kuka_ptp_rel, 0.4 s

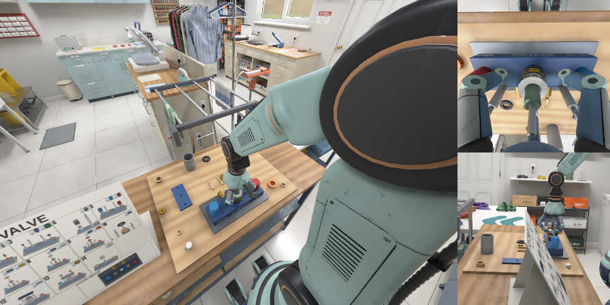R joints 6 -2 133 0 40 -65, 296 -34 98, -1 -1 -100, 51 86 -1, 43, tips 0 -31 133, 26 13 132, -25 14 132. Torso joints 243. Base. Camera 43 165 634, 60 -39 -69, -55 -84 0

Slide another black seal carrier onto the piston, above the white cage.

GRIP(55.5)
SET_thumb({thumb_x 0.0, thumb_y -3.7, thumb_z 4.2})
SET_index({index_x 4.2, index_y 3.5, index_z 4.9})
SET_middle({middle_x -5.3, middle_y 3.7, middle_z 5.1})
